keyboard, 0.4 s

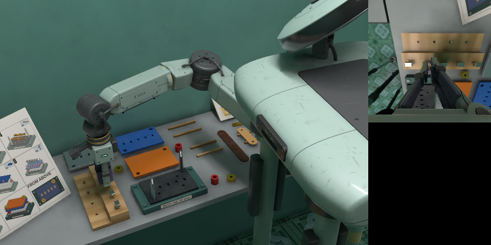R -271 896 1026, -1 100 0, -40 0 92, 5. Base. Camera 1774, -3 57 82, 100 5 0

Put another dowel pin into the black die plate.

> d104 r14 w17 x5
